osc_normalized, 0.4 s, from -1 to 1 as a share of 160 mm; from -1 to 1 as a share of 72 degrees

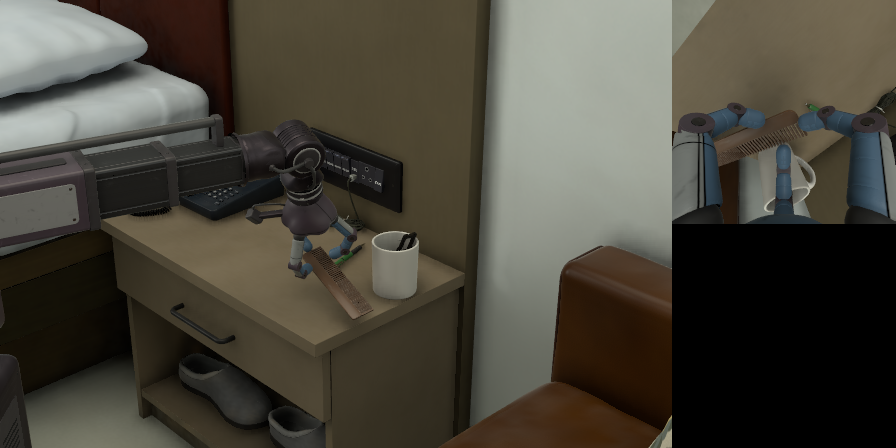R 434 -569 566, 31 -8 -95, 86 -41 32, 42, tips 0 -31 133, 23 13 131, -26 15 132. Camera -1244 -699 1431, 90 5 -43, 5 -100 -1

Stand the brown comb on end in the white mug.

[0.013, -0.156, 0.352, -0.027, -0.322, -0.241, 0.62, 0.000, 0.000, 0.000, 0.000, 0.000, 0.000, 0.000, 0.000, 0.000]
